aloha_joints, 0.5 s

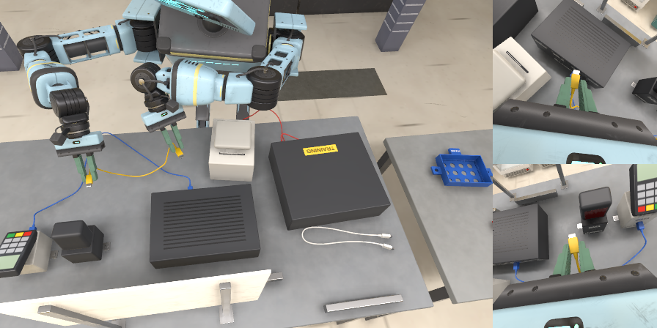R joints 129 62 -85 108 -103 66 34, 611 -299 204, 62 18 -76, 27 -96 -1, 16. L joints 139 -10 -87 81 77 -113 -59, 497 -73 223, 47 35 -81, 59 -81 0, 16. Torso joints 344. Base. Camera 1019 133 1012, -52 0 -85, -7 100 5
[2.418, -0.174, -1.525, 1.421, 1.343, -1.971, -1.024, 0.14, 2.259, 1.084, -1.483, 1.879, -1.804, 1.148, 0.585, 0.14, 0.344, 0.000, 0.000, 0.000]

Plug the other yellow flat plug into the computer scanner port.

[2.418, -0.174, -1.523, 1.423, 1.343, -1.972, -1.021, 0.00, 2.259, 1.086, -1.483, 1.882, -1.804, 1.149, 0.587, 0.00, 0.344, -0.034, -0.012, -0.063]
